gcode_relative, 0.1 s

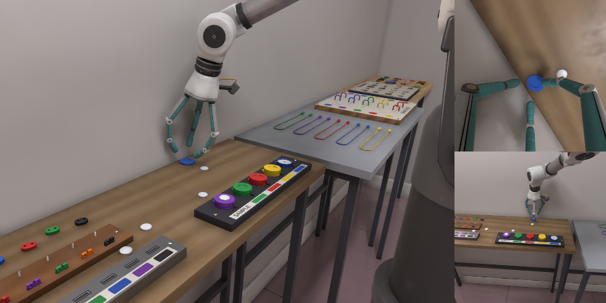R 593 -355 39, 26 0 -97, -49 86 -13, 46, tips 0 -29 200, 26 15 200, -25 15 200. Base. Camera 21 338 374, 51 -78 -35, -82 -56 6

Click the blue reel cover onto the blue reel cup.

G91 G1 X0.0 Y0.0 Z0.0 A0.0 B0.0 C0.0 S46.2
